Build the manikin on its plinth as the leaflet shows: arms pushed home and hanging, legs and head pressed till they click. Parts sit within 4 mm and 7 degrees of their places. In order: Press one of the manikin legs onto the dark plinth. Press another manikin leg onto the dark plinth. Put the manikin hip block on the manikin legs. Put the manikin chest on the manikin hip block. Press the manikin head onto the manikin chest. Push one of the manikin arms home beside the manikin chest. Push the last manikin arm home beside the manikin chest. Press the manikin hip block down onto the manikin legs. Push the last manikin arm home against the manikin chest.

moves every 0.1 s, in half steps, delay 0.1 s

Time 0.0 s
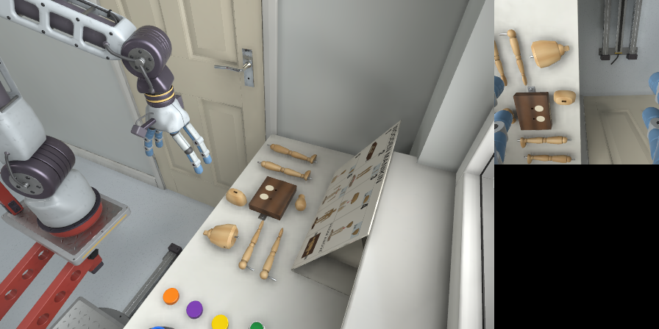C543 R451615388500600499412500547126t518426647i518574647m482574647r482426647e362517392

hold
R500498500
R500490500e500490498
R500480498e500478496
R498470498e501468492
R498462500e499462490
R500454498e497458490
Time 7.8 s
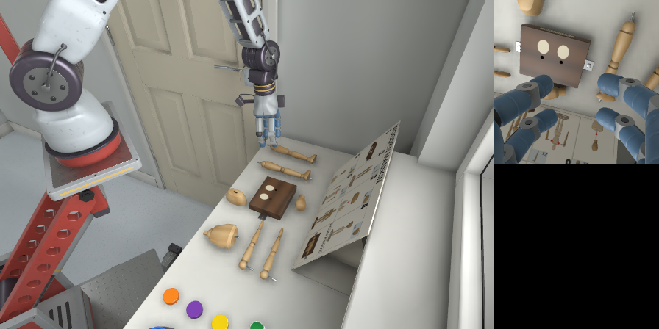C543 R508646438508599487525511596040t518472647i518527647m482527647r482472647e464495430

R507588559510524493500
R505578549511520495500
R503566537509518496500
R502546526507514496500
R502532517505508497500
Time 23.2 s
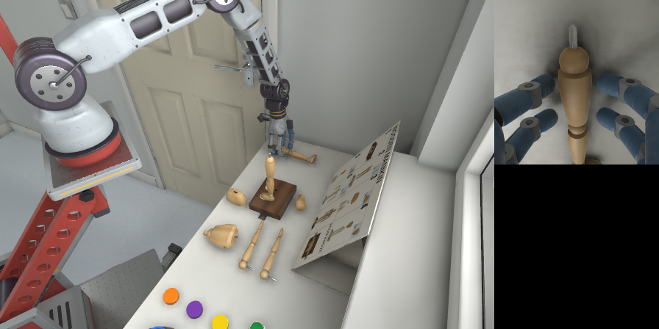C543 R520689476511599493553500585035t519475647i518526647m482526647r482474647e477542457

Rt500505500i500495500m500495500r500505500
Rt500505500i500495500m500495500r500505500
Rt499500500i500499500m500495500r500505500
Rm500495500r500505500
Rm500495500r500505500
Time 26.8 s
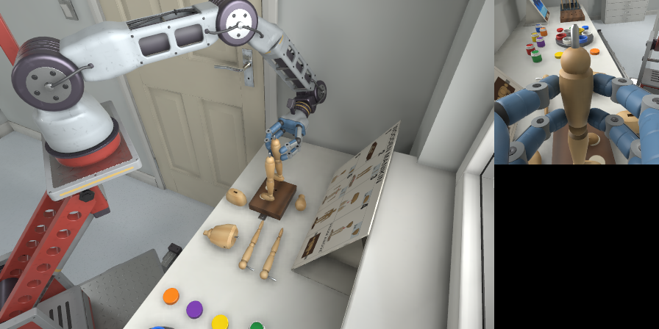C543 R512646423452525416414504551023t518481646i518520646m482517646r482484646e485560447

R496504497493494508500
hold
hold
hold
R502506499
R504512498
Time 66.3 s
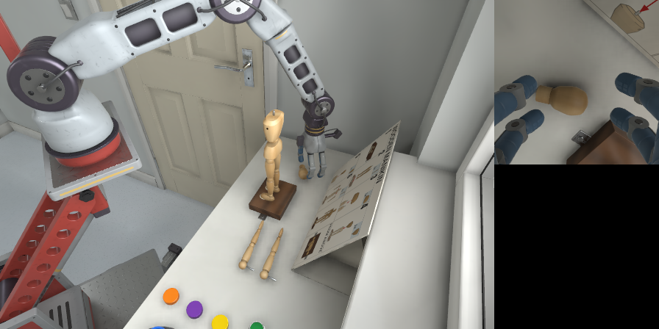C543 R541679440499600500527500404070t518457647i518543647m482541646r482459646e489538427

R496494502500412500500m500501500
R498496501500412500500
R497498504501412502500
R498498501501412502500
R498498501500412500500
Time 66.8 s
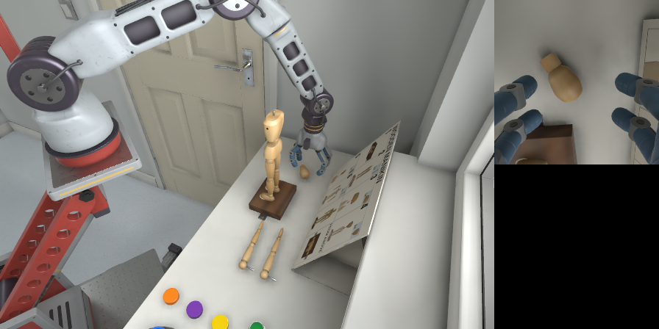C543 R540678441499600499589501455070t518457647i518543647m482542646r482457646e488536427

R496498502500412500500
R496500502501412502500
R497500499501412502500
R497500499498412501500
R496498502498412501500
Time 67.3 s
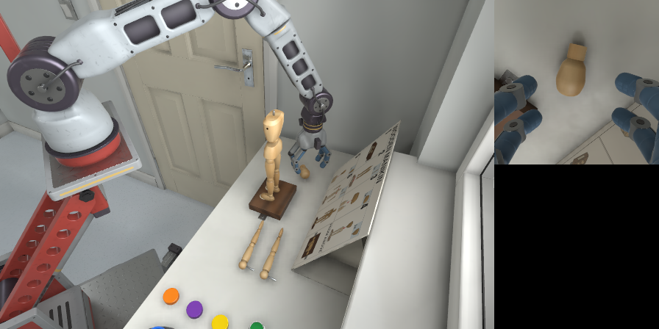C543 R540677441499600499593502536070t518457647i518543647m482543646r482457646e488536428

R496500502501412502500
R497500499501412502500
R497500499501412502500
R496500502501412502500
R496500502499412503500
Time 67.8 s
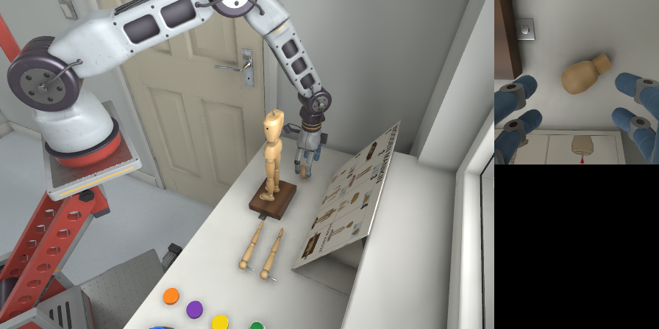C543 R539677441499600498536503593070t518457647i518543647m482543646r482457646e488535428

R498500501499412503500
R498500501501412502500
R497500499501412502500
R498500501501412502500
R498500501499412503500
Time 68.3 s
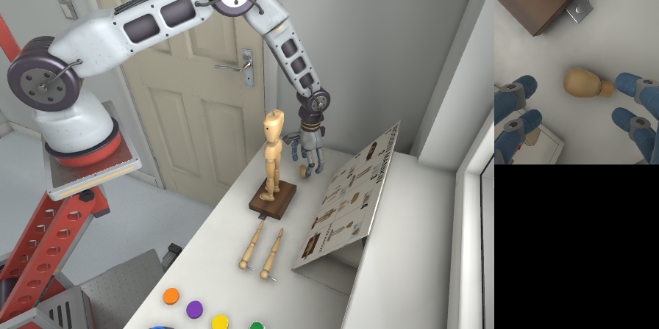C543 R538677442499600497463502593070t518457647i518543647m482543646r482457646e487535429

R498500501499414503500
R498500501501422502500
R498502501501434502500
R498500501501452502500
R500500500500470500500
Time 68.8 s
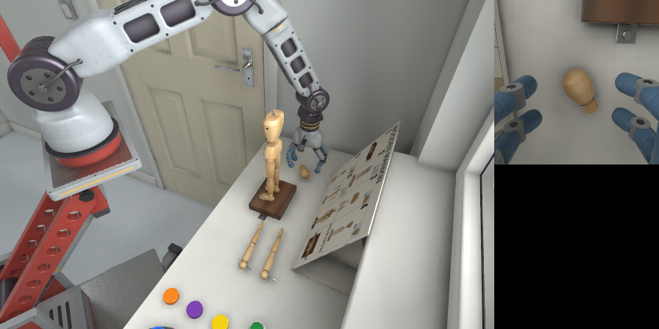C543 R538677442499600496409501541070t518457647i518543647m482543646r482457646e487535429

R500500500500484500500
hold
hold
hold
R501500502500498500500t500504500i500497500m500496500r500504500
R500502504500492500500t500507500i500493500m500493500r500507500
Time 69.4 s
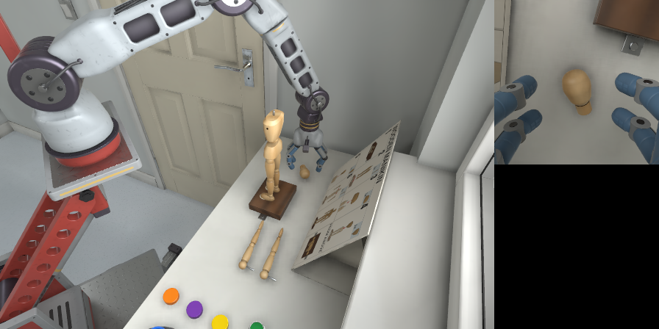C543 R538677442499600496402500521070t518457647i518543647m482543646r482457646e487535429

R500504509500486500500t500510500i500490500m500490500r500510500
R499504512500482500500t500505500i500495500m500495500r500505500
R499504512499480498500t500505500i500495500m500495500r500505500
R501506511499480498500i500496499m500496500r500504500
R500516509500482500500t500506499i500490498m500491499r500509499
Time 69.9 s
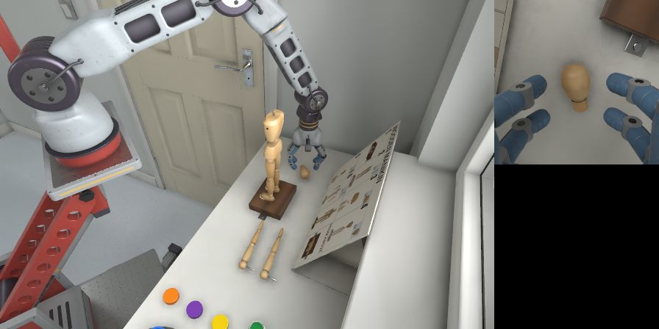C543 R537678444500600496400500510053t518466647i518535647m482534646r482465646e487536431

R501528506500486500500t500501500i500498500m500499500r500501500
R499538503
R500542500500498500500i500503501
R502532499t500499500
R500518500
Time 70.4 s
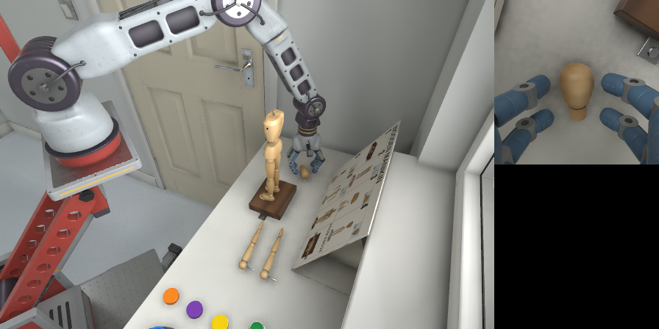C543 R538686445500600496400500498045t518469647i518531647m482531646r482469646e488543432

R500506500
hold
hold
R498502501t500501500i500498500m500499500r500501500
R497502499t500505500i500495500m500495500r500504500
Ri500495500
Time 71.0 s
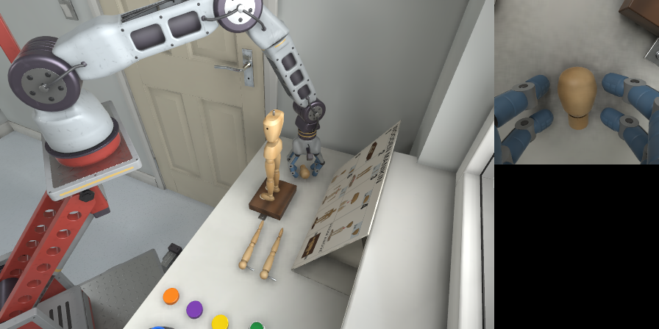C543 R538688445500600496400500498046t518469646i518531647m482531646r482469646e489545433

R500500500t500505500i500495500m500495500r500504500
Rt500505500i500495500m500495500r500504500
Rt500505500i500495500m500496500r500504500
Rt500505500i500495500m500496500r500504500
Rt500499500i500499500m500496500r500504500
